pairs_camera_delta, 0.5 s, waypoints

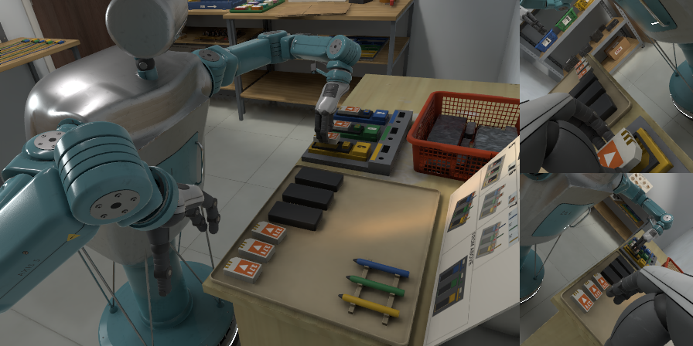R -98 107 531, 9 84 53, 33 -53 78, 96, tips 15 -12 123, 21 106 124, 4 106 125. L 179 -104 1068, 10 84 53, 45 -51 73, 33, tips 15 -22 124, 21 -69 125, 4 -70 125. Base. Camera 1317, -9 -84 -54

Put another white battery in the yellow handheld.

R: position x=+0 y=+0 z=+0 thumb thumb_x=+0 thumb_y=+0 thumb_z=+0 index index_x=+0 index_y=+0 index_z=+0 | L: position x=+1 y=+5 z=+6 rotation rx=+0.5 ry=-0.1 rz=+0.1 grip=-15 thumb thumb_x=+2 thumb_y=-18 thumb_z=-5 index index_x=+0 index_y=+13 index_z=-3 middle middle_x=+0 middle_y=+6 middle_z=-2 | base forward=+0 left=+0 turn_left=+0.0
